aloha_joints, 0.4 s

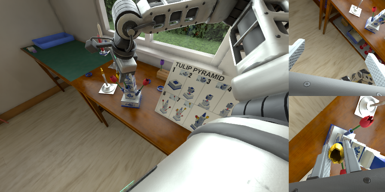R joints 117 47 -107 121 -91 71 -11, 434 -139 268, 35 11 -93, 93 -10 34, 22. L joints 73 126 -30 117 -36 80 -16, 257 373 490, 62 -40 -68, -48 -87 7, 110. Torso joints 463. Base. Head -33 48. Camera 106 -43 514, 56 -36 -74, -54 -84 0
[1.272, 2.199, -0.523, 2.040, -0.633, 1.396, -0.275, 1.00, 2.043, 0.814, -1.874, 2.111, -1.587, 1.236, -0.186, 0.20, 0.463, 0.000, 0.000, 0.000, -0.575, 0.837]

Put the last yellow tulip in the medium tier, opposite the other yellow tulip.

[1.272, 2.199, -0.523, 2.040, -0.633, 1.396, -0.275, 1.00, 1.970, 0.834, -1.914, 2.099, -1.677, 1.181, -0.200, 0.13, 0.463, 0.000, 0.000, 0.000, -0.574, 0.837]
